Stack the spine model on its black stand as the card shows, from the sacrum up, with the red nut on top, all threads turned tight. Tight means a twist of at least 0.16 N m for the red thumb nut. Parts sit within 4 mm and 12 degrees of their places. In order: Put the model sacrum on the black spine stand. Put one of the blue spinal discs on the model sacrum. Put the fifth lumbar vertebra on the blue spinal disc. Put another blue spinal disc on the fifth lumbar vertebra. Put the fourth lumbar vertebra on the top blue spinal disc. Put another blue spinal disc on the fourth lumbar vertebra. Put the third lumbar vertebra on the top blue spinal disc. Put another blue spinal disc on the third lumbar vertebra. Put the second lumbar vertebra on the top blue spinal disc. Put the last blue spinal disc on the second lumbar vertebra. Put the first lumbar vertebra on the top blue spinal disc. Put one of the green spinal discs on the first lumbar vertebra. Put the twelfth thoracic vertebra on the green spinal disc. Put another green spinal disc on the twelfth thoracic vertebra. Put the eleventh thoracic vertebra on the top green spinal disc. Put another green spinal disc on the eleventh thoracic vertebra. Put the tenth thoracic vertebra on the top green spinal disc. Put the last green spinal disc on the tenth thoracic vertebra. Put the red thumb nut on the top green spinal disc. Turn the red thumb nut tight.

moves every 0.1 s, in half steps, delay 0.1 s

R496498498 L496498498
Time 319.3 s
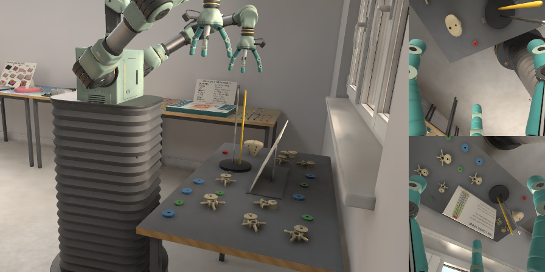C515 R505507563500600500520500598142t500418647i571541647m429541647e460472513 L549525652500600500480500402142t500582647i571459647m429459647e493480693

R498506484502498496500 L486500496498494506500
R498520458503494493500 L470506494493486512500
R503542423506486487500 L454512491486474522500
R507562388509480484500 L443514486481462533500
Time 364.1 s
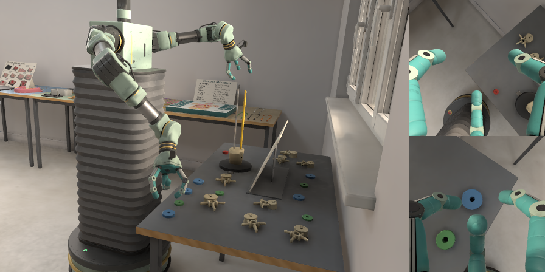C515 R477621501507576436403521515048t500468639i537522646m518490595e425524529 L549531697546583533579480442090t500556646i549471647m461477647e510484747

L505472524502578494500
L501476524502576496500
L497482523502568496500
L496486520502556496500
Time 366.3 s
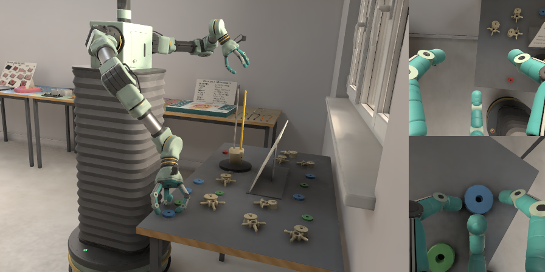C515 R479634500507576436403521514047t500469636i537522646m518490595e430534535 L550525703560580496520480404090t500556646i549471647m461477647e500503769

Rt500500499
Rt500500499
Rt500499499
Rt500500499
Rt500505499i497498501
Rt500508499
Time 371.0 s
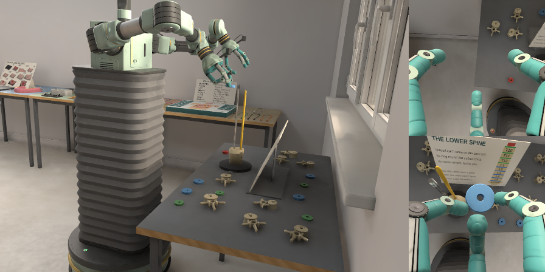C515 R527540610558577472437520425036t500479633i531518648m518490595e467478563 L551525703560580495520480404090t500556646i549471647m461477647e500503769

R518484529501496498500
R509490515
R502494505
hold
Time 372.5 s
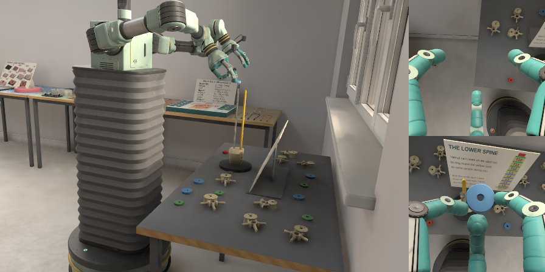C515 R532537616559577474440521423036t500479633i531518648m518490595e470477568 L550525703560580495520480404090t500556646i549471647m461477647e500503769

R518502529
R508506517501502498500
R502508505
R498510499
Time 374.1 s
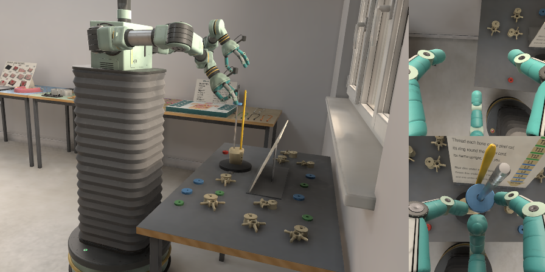C515 R536564622559577474438521424036t500479633i531518648m518490595e477496575 L551525703560580495520480404090t500556646i549471647m461477647e500503769

R496632500e496612514
R496630500
R496630498
R494624498
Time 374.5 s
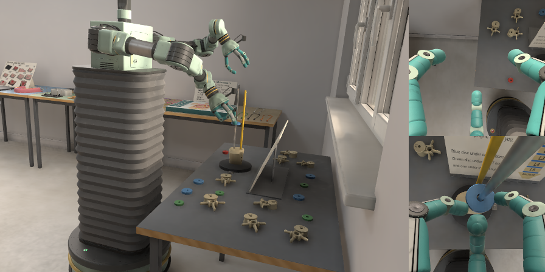C515 R536586622559577474438521424036t500479633i531518648m518490595e477514577 L551525703560580495520480404090t500556646i549471647m461477647e500503769

R496608498
R496582500
R496558500
R496536498
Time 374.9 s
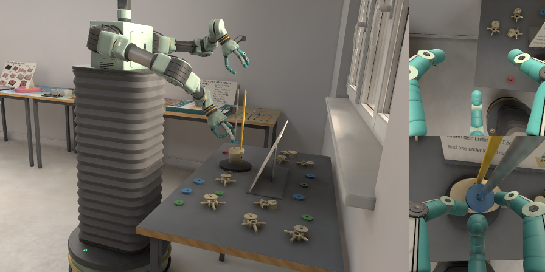C515 R536606622559577474438521424036t500479633i531518648m518490595e475528581 L551525703560580495520480404090t500556646i549471647m461477647e500503769

R496522498
R498510499
hold
hold
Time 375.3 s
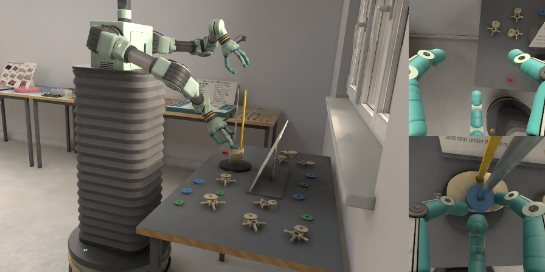C515 R536611622559576474439521424036t500479633i531518648m518490595e474532582 L550525703560580495520480404090t500556646i549471647m461477647e500503769

hold
Rt500494501i506503500
Rt500491504i505503500
Rt500490505
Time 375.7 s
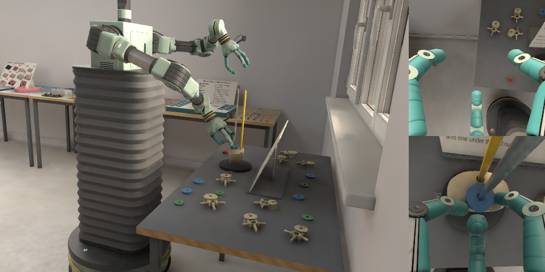C515 R536612622559576474439521424036t500478633i532518648m518490595e474532582 L551525703560580495520480404090t500556646i549471647m461477647e500503769

Rt500491503i504502499
Rt500493502i503502499
Ri503502499
Ri504502499
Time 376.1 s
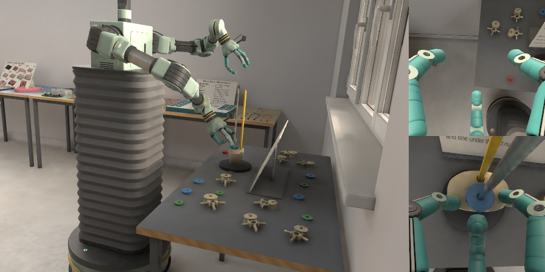C515 R536612622559577474439521424048t500466637i537521647m518490595e474532582 L551525703560580495520480404090t500556646i549471647m461477647e500503769

Ri504502500
Ri503502500
Rt500501499
R496498498
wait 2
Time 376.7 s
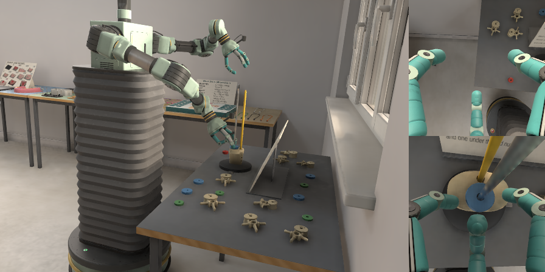C515 R536612622559577474439521424053t500465637i541524647m518490595e474532582 L551525703560580495520480404090t500556646i549471647m461477647e500503769

R478494499t500500499
R456490501
R432484497
R419482485500502500500
R426484444499508502500
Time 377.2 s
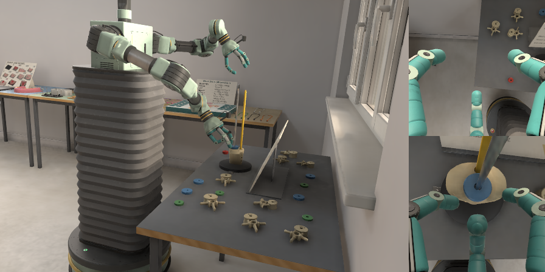C515 R530611622559577474439521424053t500465636i542524647m518490595e473532580 L551525703560580495520480404090t500556646i549471647m461477647e500503769

R443488399501518503500
R463496362501528503500
R475504350503534503500
R483514347501540503500
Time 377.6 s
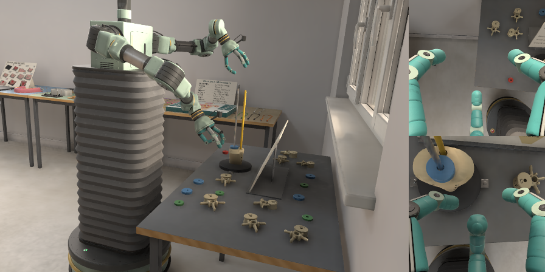C515 R520609609556577470433521429053t500465636i542524647m518490595e468530568 L550525703560580495520480404090t500556646i549471647m461477647e500503769

R488518349501548503500
R490524350502554501500
R490524350502558501500
R489524347501560498500
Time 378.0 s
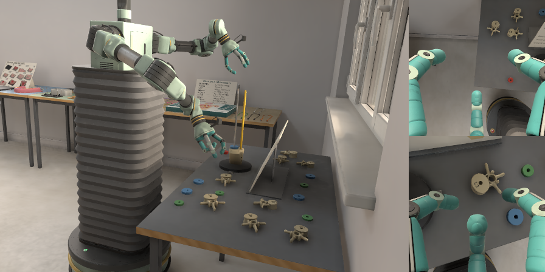C515 R518612583545578458417521449053t500465636i542524647m518490595e460529557 L550525703560580495520480404090t500556646i549471647m461477647e500503769

R488522349501562498500
R485520348499560497500
R482514349497558497500
R480506354495550496500
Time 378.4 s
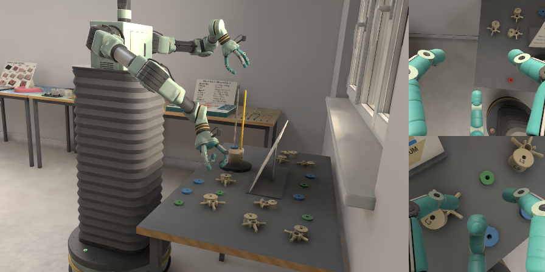C515 R516616558529578445404521481053t500465636i542524647m518490595e455530551 L550525703560580495520480404090t500556646i549471647m461477647e500503769

R479502365493544495500
R479500391495532496500
R484502419495524496500
R487504449497516497500
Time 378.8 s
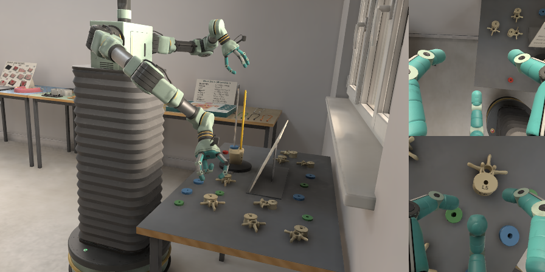C515 R512618534514576437403523507053t500465636i542524647m518490595e451531548 L550525703560580495520480404090t500556646i549471647m461477647e500503769

R493508471498512499500
R495506487498506499500
hold
hold
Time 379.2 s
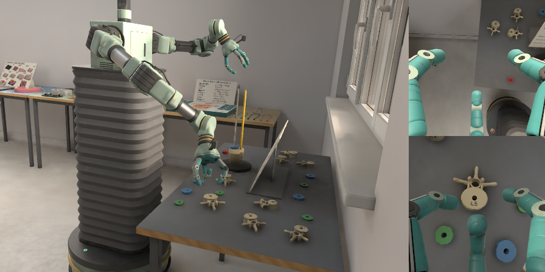C515 R511619527510576435404524514053t500465636i542524647m518490595e451532548 L550525703560580495520480404090t500556646i549471647m461477647e500503769

hold
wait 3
R499496502
hold
hold
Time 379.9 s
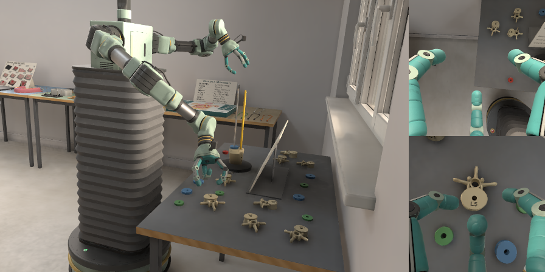C515 R511619527510575435404525514053t500465636i542524647m518490595e451533548 L550525703560580495520480404090t500556646i549471647m461477647e500503769

R502516494t500499502
R505536489501502498500
R506554485
R508556486
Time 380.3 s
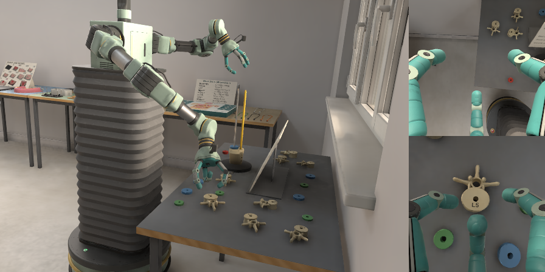C515 R512623526509575435404525515054t500464638i542524647m518490595e451534550 L550525703560580495520480404090t500556646i549471647m461477647e500503769

R505548489
R502538494
R499524497
R498516499
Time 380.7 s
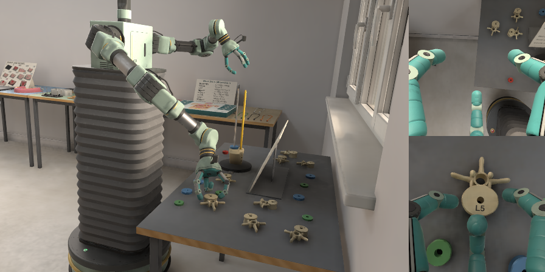C515 R513631524510575435404525515054t500464638i542524647m518490595e453541556 L551525703560580495520480404090t500556646i549471647m461477647e500503769

hold
hold
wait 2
Rt500508499i489493500
hold
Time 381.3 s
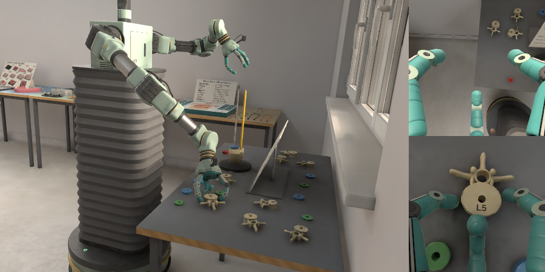C515 R513633524510575435404525515054t500464638i542524647m518490595e453543557 L550525703560580495520480404090t500556646i549471647m461477647e500503769

Ri489493500
Ri491495500
Rt500504497i489494498
Ri489493498
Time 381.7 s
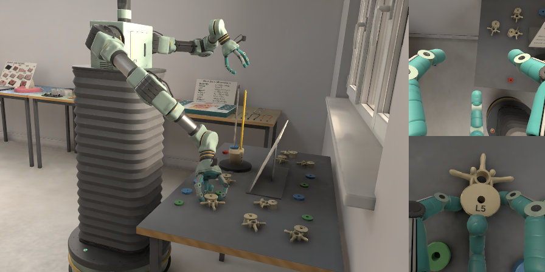C515 R513633524510575435404525515042t500470638i532519648m518490595e453543557 L550525703560580495520480404090t500556646i549471647m461477647e500503769

Ri491494498
hold
Ri493493498
hold
hold
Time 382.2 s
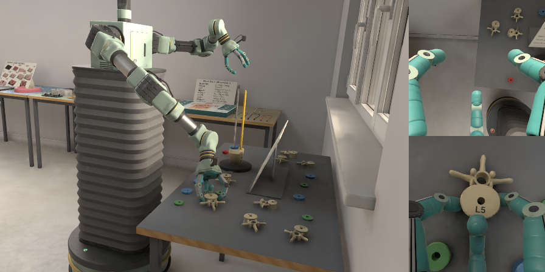C515 R513633524510575435404525515041t500470637i530519648m518490595e453543557 L550525703560580495520480404090t500556646i549471647m461477647e500503769

R497480501
R497458501e502470479
R501430509500498500500
R501412522500492500500
R506396548500484500500
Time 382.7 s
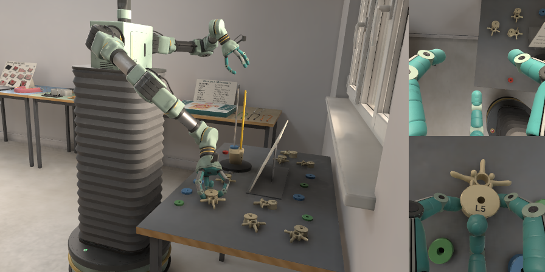C515 R513628525510575435404525515040t500470637i529519648m518490595e453539554 L551525703560580495520480404090t500556646i549471647m461477647e500503769

R509386571500476500500
R512380588499470502500
R514378595499466502500
R516376596499462502500e511424485
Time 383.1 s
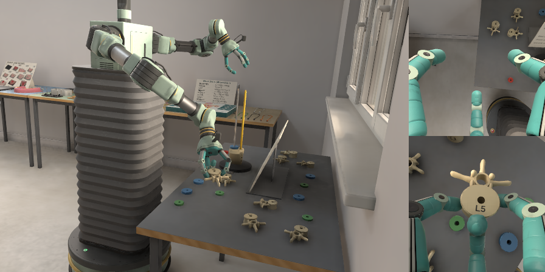C515 R515611535518575437403526503040t500470637i529519648m518490595e452527546 L550525703560580495520480404090t500556646i549471647m461477647e500503769

R516376594499460502500
R515374591499460502500
R513374592499460502500
R513374591499458502500
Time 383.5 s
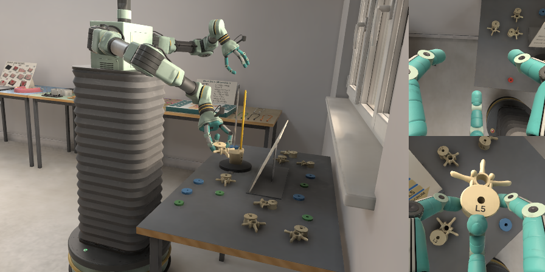C515 R518590551531575442405525481040t500470637i528519648m518490595e453514543 L550525703560580495520480404090t500556646i549471647m461477647e500503769

R513374592497456501500
R513376592497454501500
R513378597498454499500
R513384601500452500500
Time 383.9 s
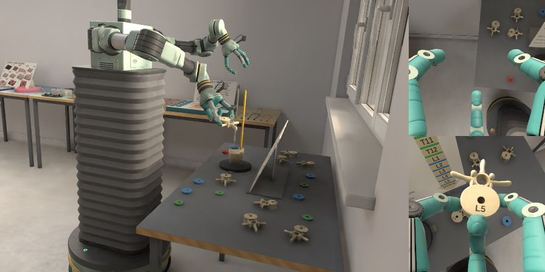C515 R521570566544575450412524458040t500470637i528519648m518490595e454502544 L550525703560580495520480404090t500556646i549471647m461477647e500503769

R515392607500452500500
R517400614500454500500
R519408619500458500500
R520418622498464499500
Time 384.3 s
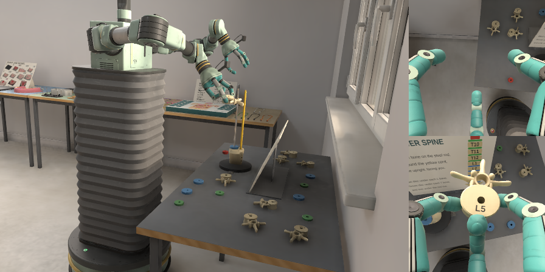C515 R525551584556575464427524435040t500470637i528519648m518490595e457490547 L550525703560580495520480404090t500556646i549471647m461477647e500503769

R519428617498470499500
R516446600500478500500
R511460576500486500500
R505474550503492499500
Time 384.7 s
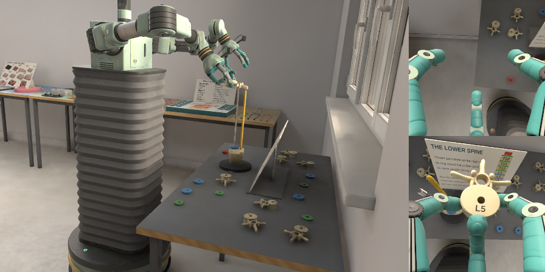C515 R529539605562574474441523423040t500470637i528519648m518490595e463482557 L551525703560580495520480404090t500556646i549471647m461477647e500503769

R502480531501496498500
R500488515
hold
hold
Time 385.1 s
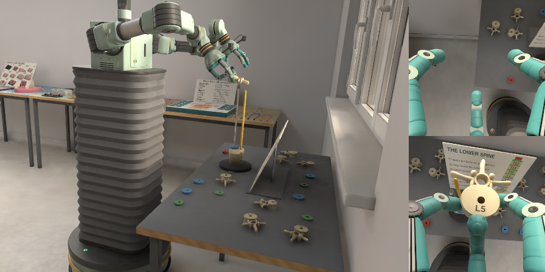C515 R530536612563574477444523421040t500470637i528519648m518490595e466479561 L551525703560580495520480404090t500556646i549471647m461477647e500503769

hold
R513500516498498495500
R529502534496496489500
R538504544493496486500
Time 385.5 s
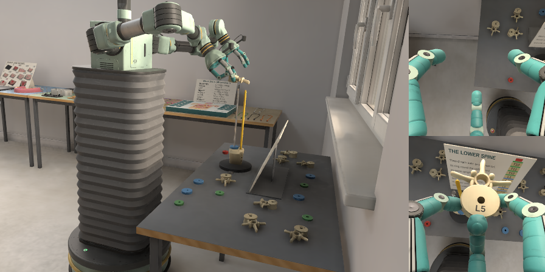C515 R531536613564573477444524420040t500470637i528519648m518490595e467479562 L550525703560580495520480404090t500556646i549471647m461477647e500503769

R535504539493496486500
R525504528495498487500
R514504517496498489500
R505506509
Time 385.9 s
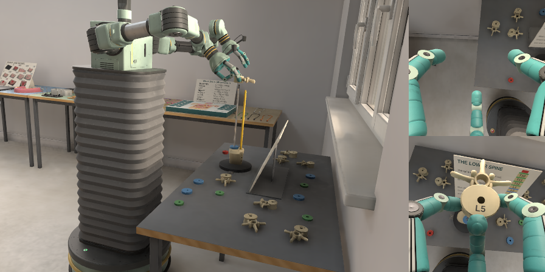C515 R537537620570568476448524418040t500470637i528519648m518490595e472482569 L551525703560580495520480404090t500556646i549471647m461477647e500503769

R499508502
R498510499
R496512498
R497512501
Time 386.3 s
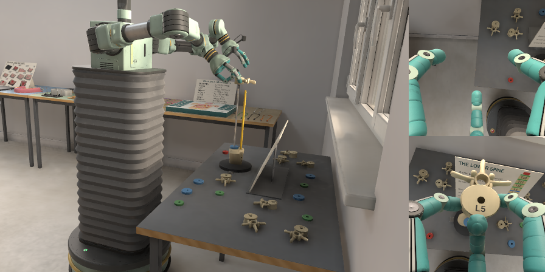C515 R538539620571566475448525418040t500470637i528519648m518490595e473483571 L550525703560580495520480404090t500556646i549471647m461477647e500503769

R496514500
R496516500
R496522498
R496526498
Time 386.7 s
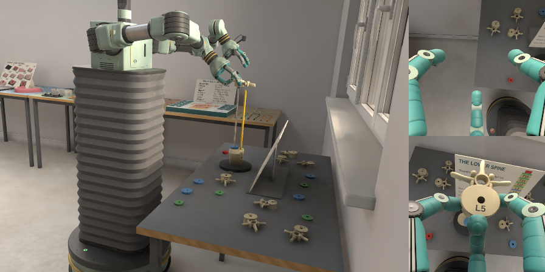C515 R538542621571566475448525418040t500470636i528519648m518490595e473485571 L551525703560580495520480404090t500556646i549471647m461477647e500503769

R496528498
R496534498
R496546498
R496570500
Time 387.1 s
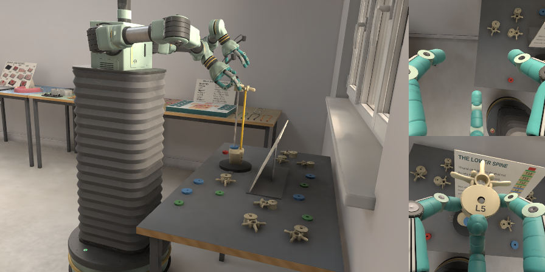C515 R538547620571566475448525418040t500470636i528519648m518490595e474489571 L551525703560580495520480404090t500556646i549471647m461477647e500503769

R497594501
R496616500e506600507
R496628498e502610510
R496632498e499606513
